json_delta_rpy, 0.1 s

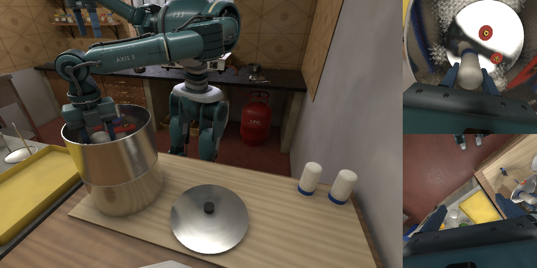R 405 -99 475, 0 0 -100, 0 100 0, 110. L 583 221 233, 1 0 -100, -95 32 -1, 48. Base. Camera 730 724 542, -62 -57 -53, -67 74 -2

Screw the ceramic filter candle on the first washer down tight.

{"left": {"rotation": {"roll": 0.0, "pitch": 0.1, "yaw": -12.9}, "grip": 0.35}}
